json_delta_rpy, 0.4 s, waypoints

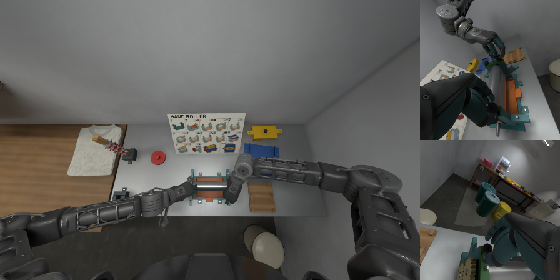R 221 -106 978, -1 1 -100, -91 40 1, 28, tips 15 25 124, 24 67 126, 6 68 126, -10 40 66. L 223 105 976, 0 -1 -100, -47 88 -1, 28, tips 15 -25 125, 24 -68 126, 7 -68 126, -10 -40 66. Base. Head 0 69. Camera 216 0 1722, 36 0 -93, 0 -100 0

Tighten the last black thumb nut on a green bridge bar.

{"right": {"position": {"x": 1.3, "y": -0.4, "z": -0.7}, "rotation": {"roll": -0.2, "pitch": -0.4, "yaw": 49.3}, "thumb": {"thumb_x": 0.0, "thumb_y": -0.3, "thumb_z": 0.0}, "index": {"index_x": 0.2, "index_y": 0.7, "index_z": 0.1}, "middle": {"middle_x": 0.0, "middle_y": 0.8, "middle_z": 0.2}, "ring": {"ring_x": 0.0, "ring_y": 0.0, "ring_z": -0.4}}, "left": {"position": {"x": 1.3, "y": -0.7, "z": -0.1}, "rotation": {"roll": 0.1, "pitch": -0.2, "yaw": 49.8}, "thumb": {"thumb_x": 0.1, "thumb_y": -0.1, "thumb_z": 0.0}, "index": {"index_x": 0.0, "index_y": 0.1, "index_z": 0.0}, "middle": {"middle_x": 0.0, "middle_y": 0.1, "middle_z": 0.0}, "ring": {"ring_x": 0.0, "ring_y": 0.0, "ring_z": 0.1}}}
